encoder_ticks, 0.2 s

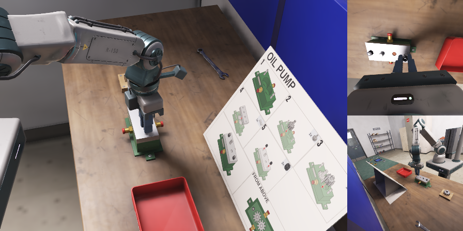R joints 30 38 60 109 -40 57 -155, 516 118 87, 0 0 -100, 39 -92 0, 13. Torso joints 499. Camera 551 -626 830, 3 72 -69, 100 -4 1
2388,2482,2732,3285,1596,2700,290,13,499

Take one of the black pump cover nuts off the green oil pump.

2353,2425,2664,3298,1665,2668,559,0,499
